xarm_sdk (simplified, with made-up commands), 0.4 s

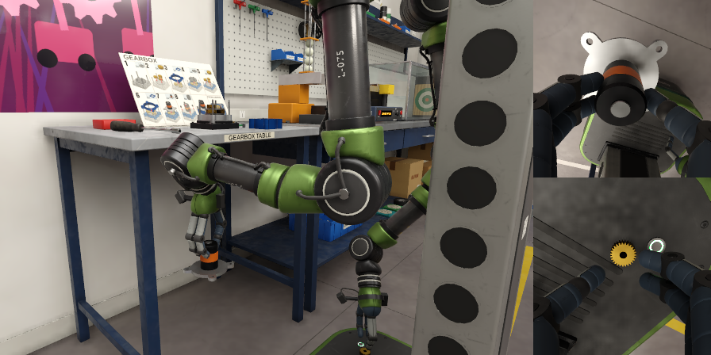R 122 -106 310, 0 0 -100, 64 -77 0, 29, tips 0 -24 145, 12 23 147, -12 23 147. L 375 225 599, 0 0 -100, 28 -96 0, 33, tips 0 25 145, 12 -24 146, -12 -25 146. Base. Camera -227 671 918, 67 -72 -20, -73 -68 1
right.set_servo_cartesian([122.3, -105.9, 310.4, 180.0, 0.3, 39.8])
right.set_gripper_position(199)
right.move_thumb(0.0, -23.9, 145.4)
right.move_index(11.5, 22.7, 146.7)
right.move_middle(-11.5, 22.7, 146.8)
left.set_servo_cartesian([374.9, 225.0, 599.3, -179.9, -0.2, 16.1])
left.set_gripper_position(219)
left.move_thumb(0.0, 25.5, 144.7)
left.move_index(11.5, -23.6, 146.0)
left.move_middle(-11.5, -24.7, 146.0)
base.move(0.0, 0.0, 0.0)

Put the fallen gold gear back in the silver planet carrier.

right.set_servo_cartesian([122.9, -104.6, 299.5, 179.9, 0.1, 39.8])
right.set_gripper_position(200)
right.move_thumb(0.0, -24.0, 145.4)
right.move_middle(-11.5, 23.1, 146.8)
left.set_servo_cartesian([374.8, 224.9, 600.9, -179.9, -0.2, 16.1])
left.set_gripper_position(121)
left.move_thumb(0.0, -2.6, 133.6)
left.move_index(11.5, -0.7, 137.0)
left.move_middle(-11.5, -1.7, 137.3)
base.move(-0.2, 0.0, 0.0)
